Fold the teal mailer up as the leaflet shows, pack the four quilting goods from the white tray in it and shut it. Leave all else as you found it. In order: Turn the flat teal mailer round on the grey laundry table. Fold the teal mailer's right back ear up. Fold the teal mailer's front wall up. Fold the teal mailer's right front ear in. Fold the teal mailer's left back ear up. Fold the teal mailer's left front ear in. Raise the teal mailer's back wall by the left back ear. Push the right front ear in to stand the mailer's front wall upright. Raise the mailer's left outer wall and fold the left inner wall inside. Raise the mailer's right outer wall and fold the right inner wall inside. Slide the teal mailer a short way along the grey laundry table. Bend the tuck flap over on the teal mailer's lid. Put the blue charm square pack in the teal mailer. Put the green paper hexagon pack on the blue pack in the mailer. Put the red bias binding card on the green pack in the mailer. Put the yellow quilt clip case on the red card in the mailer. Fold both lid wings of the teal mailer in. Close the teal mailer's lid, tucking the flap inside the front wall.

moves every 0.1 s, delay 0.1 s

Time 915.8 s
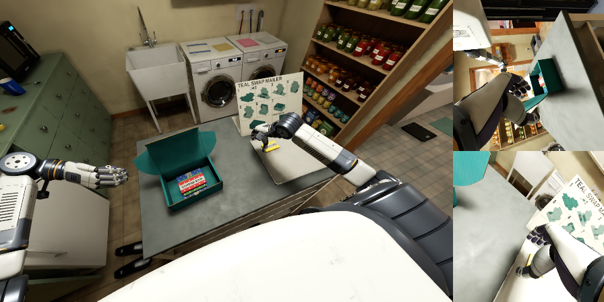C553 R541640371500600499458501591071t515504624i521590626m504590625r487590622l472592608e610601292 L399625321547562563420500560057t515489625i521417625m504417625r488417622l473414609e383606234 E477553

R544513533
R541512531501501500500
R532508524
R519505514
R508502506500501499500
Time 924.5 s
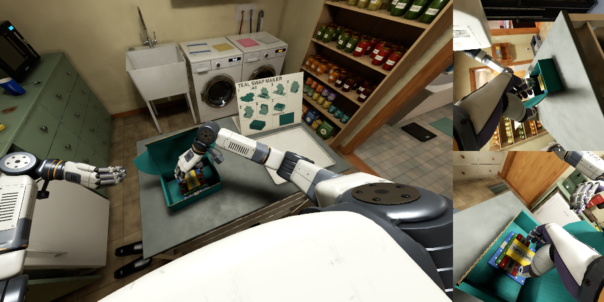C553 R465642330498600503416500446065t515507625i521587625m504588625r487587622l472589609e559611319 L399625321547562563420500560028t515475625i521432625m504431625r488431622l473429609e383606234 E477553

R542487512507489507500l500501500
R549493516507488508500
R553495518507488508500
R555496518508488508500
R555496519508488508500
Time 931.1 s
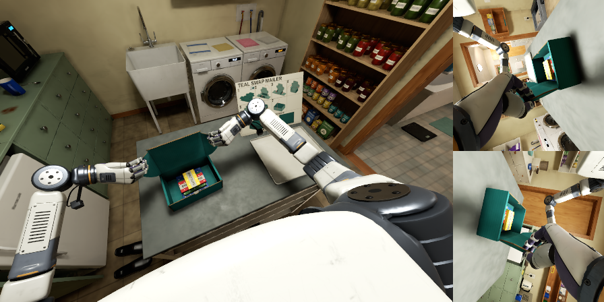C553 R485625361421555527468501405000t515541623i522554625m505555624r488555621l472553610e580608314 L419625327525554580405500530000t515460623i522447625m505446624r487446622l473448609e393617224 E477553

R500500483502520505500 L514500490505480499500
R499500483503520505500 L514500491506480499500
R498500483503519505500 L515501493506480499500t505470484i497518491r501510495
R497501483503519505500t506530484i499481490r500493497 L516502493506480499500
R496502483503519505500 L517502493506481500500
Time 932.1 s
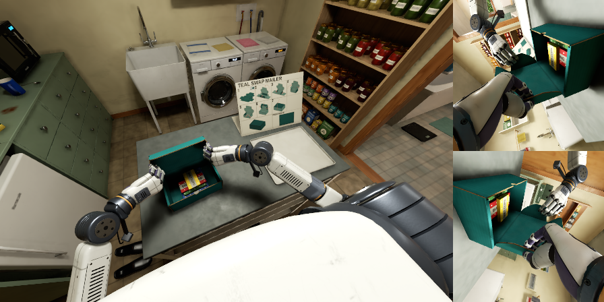C553 R483626347449539577417501445000t515541622i522553625m505554624r487554621l472553610e593620282 L431626320468539586406499465000t515459622i521448625m504446624r487446622l473448609e423630196 E477553

R494507484506517504500 L515507496507483503500e550501483
R499514479508514504500 L517514488508487504500e535493472
R504522476509509503500t505528485 L516522482508492505500e517488464
R508527476508504503500 L515527479508496505500t506472486i498519490r502510495e503486464
R509532480508501503500 L512532480508499505500e496486469
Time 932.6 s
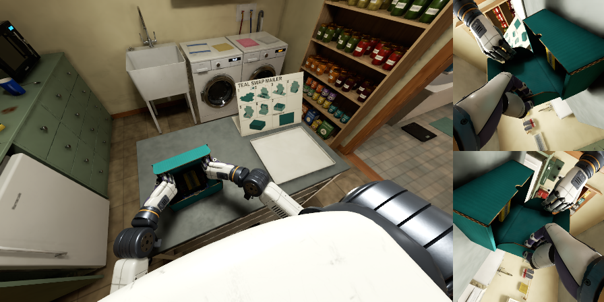C553 R483631339466525591406500465000t516541622i522553625m505554624r487552620l472553610e583629255 L438631316447526581417500445000t515459622i521447625m504447624r487448621l473448609e445630186 E477553

R508536484507500503500i497480490m500494497r501496499 L509536484507500504500
R506531488506500502500 L506532488505500503500t506470485m501506497r501506497
R503519494
L499508498t506469484i499519490m500504498r501504499
hold
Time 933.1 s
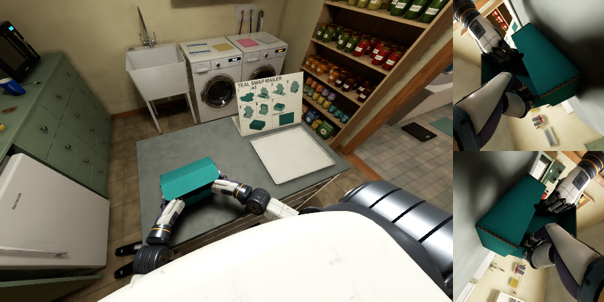C553 R486642333466514593406500466000t516541623i522553625m505553623r488551620l472553610e593623251 L442642310445514582417500444000t516460623i521448625m505448623r488451619l473448609e443626176 E477553

hold
L499503500
Rt502517493i498488495m500497499r500498499
Rt500502500i500499500m500499500r500499500
Rt500498500i500502500m500502500r500502500l500502500
Rt500497500i501504500m500504500r500504500l500505500
Rt500492500i500512500m500509501r499512501l500513500
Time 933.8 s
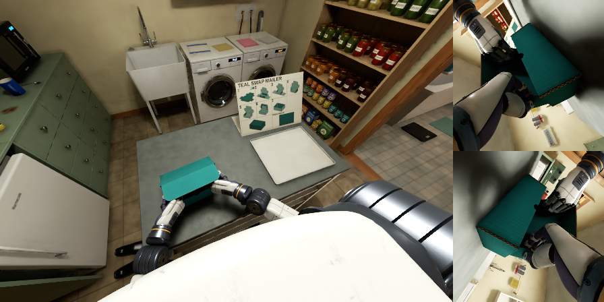C553 R487643332466514593406500466000t515538624i522554625m505553623r488552620l472553610e593623251 L442642309445514582417500444000t515460623i520448625m504448623r488450620l473448609e443625176 E477553

Rt500477500i500518500m500517501r500522501l500525500
Rt501462499i500531500m500530502r500533501l501529500
Rt501463499i499531500m500533501r501529502l501528498
Rt500479500i499523500r500518501l501517497 Lt505470484i499520489m501503499
R500500500t500494501m500513500r500511500
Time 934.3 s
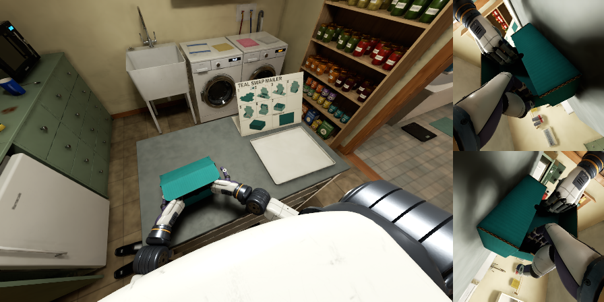C553 R486643332466515593406500466066t516503624i522585626m504583625r488585622l472586610e593623251 L442642309445514582417500444000t515460623i520448625m504448623r488450620l473448609e443625175 E477553

Rt499501501r500506499l500505498
hold
Rt500501500
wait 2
R500500499
hold
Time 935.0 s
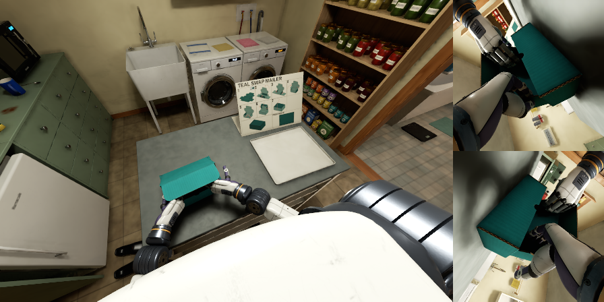C553 R486643332466515593406500466083t515498625i521596626m504596625r488596622l472596606e593623251 L442642309445514582417500444000t515460623i521448624m504448623r488450620l473448609e443625176 E477553

hold
R505500491
R516500473
R527499461499500499500
R535498462498500499500
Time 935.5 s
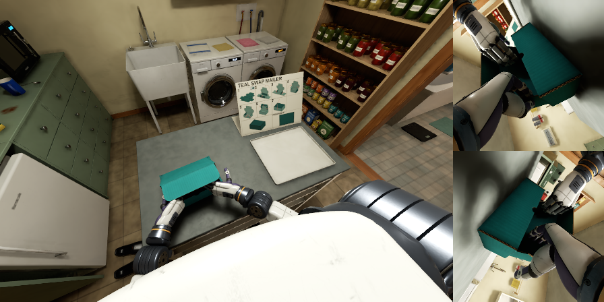C553 R489643328466515593406500466083t515498625i521596626m504596625r488596622l472596606e596621247 L442642309445514582417500444000t515460623i521448624m504448623r488450620l473448609e443625175 E477553

R540497479495500498500
R543497506492500497500
R540495528488500496500 Li498521488r500504498
R532494537486501495500
R520492536484502495500e508495523
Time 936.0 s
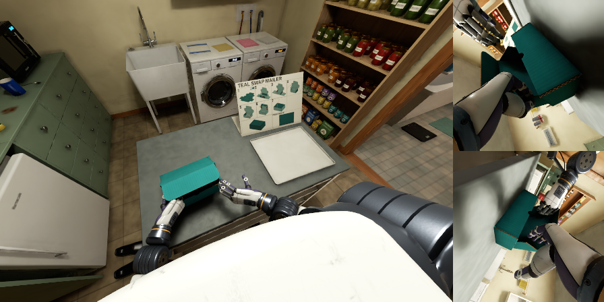C553 R508642323466527590406500465083t515498625i521596626m504596625r488596622l472596606e614605247 L442642310445514582417500444000t515460623i521448624m504448623r488450620l473448609e443625176 E477553

R506491530483504495500e489515510 L499503500
R496490525482506495500
R491490525482507494500
R489489525482507494500
R489489524482506494500
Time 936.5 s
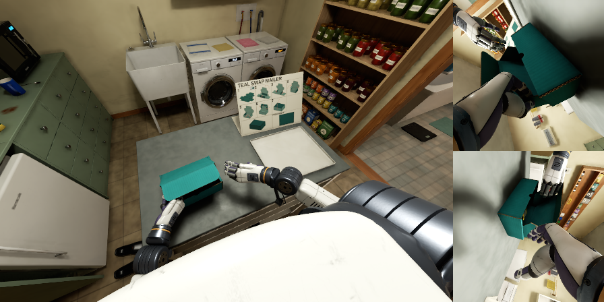C553 R512638337476555580404499472083t515498625i521596626m504596625r488596622l472596606e608612255 L442642310445514582417500444000t515460623i521448624m504448623r488450620l473448609e443625176 E477553

R488488521481506495500
R486486516482507496500e468518541
R485482510483509497500
R484480504484511498500
R484478500484512499500
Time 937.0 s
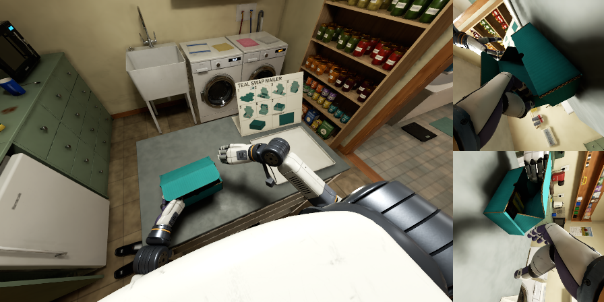C553 R506633346489578561401499484083t515498625i521596626m504596625r488596622l472596606e592622274 L442642309445514582417500444000t515460623i521448624m504448623r488450620l473448609e443625175 E477553

R482476497485513500500
R482475495485513500500 Lm500502499r501503499
R481474494485513500500
R479475493484513500500e455502530
R477477491484512500500e452500526
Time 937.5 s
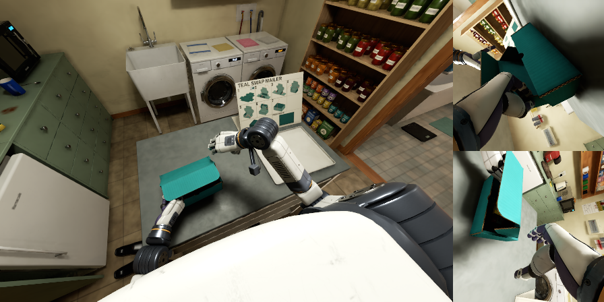C553 R498621343501592540400498506083t515498625i521596626m504596625r488596622l472596606e574626290 L442642309445514582417500444000t515460623i521448624m504448623r488450620l473448609e443625176 E477553

R472483485486512501500e453501518 Li498522487m500502500
R464489476488511502500e456502508
R458495467490510502500e467499507
R457497465491509502500e480494513
R457500465491509503500e486490518
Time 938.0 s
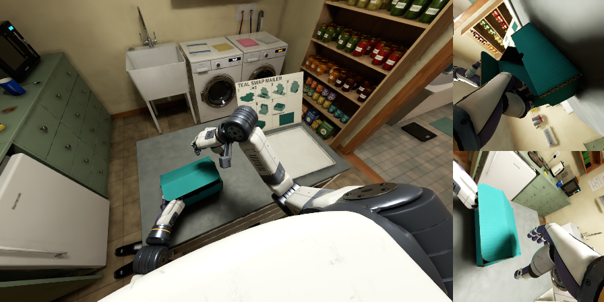C553 R483614333505598517403500526083t515498625i521596626m504596625r488596622l472596606e553626298 L442642309445514582417500444000t515460623i521448624m504448624r488450620l473448609e443625176 E477553

R459502467490510504500e486490519
R460506468491509504500e487489518
R463514471493507503500e491490516
R470516476495505502500e493494508
R482512486e496497504
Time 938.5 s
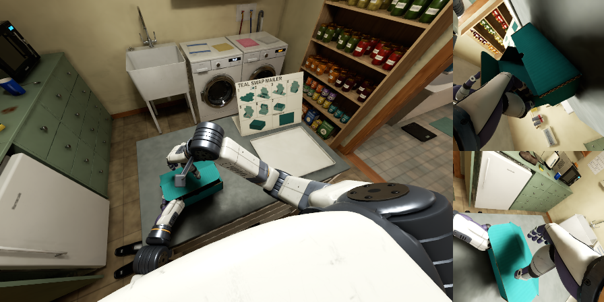C553 R462616316501600502408500540083t515498625i521596626m504596625r488596622l472596606e546621307 L442642309445514582417500444000t515460623i521448624m504448624r488450620l473448609e443625176 E477553

R492505494e499498503
R498502499e502498502
hold
hold
hold
